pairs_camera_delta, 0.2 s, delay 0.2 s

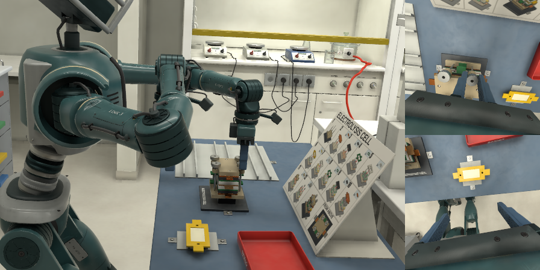R -83 51 1214, -6 96 28, 16 29 -94, 110. L 115 80 1466, -6 96 29, -6 28 -96, 24. Base. Camera 619, 5 -96 -29

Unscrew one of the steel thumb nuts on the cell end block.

R: position x=+0 y=+0 z=+0 | L: position x=-1 y=+0 z=-1 rotation rx=+2.9 ry=-51.0 rz=-15.3 grip=-24 | base forward=+0 left=+0 turn_left=+0.0
